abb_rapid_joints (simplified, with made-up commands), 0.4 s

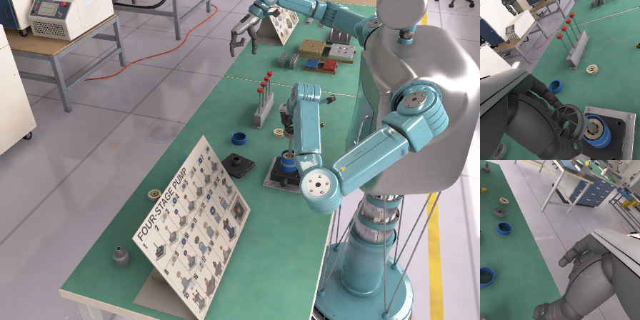R joints 70 72 -45 96 91 -73 2, 508 -384 1107, -5 13 -99, 94 35 0, 45, tips 15 6 124, 15 87 126, 6 43 74. L joints 61 28 -61 130 60 -81 33, 336 -4 1015, -15 -8 -99, -53 85 1, 34, tips 15 -13 124, 15 -79 125, 6 -44 63. Torso joints 337. Base. Camera 457 1137 1783, 3 -79 -62, -100 -4 0
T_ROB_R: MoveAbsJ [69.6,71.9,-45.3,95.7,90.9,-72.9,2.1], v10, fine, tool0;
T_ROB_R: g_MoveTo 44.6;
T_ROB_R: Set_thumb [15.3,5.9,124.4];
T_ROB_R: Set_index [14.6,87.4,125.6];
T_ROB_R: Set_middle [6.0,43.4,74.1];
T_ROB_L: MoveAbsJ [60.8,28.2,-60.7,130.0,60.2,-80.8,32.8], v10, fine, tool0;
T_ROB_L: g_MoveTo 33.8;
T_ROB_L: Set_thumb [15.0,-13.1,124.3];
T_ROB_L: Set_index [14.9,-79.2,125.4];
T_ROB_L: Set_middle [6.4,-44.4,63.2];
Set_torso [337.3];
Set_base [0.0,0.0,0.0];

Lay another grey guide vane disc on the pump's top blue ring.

T_ROB_R: MoveAbsJ [69.6,72.0,-45.3,95.7,91.0,-72.8,2.1], v10, fine, tool0;
T_ROB_R: g_MoveTo 44.4;
T_ROB_R: Set_thumb [15.2,6.0,124.4];
T_ROB_R: Set_index [14.6,87.6,125.6];
T_ROB_R: Set_middle [6.1,43.3,73.9];
T_ROB_L: MoveAbsJ [59.4,22.5,-64.8,126.6,53.9,-79.9,34.5], v100, fine, tool0;
T_ROB_L: g_MoveTo 18.6;
T_ROB_L: Set_thumb [16.2,-29.9,122.2];
T_ROB_L: Set_index [16.8,-62.8,122.5];
T_ROB_L: Set_middle [6.4,-44.5,63.1];
Set_base [-0.2,-0.2,0.0];
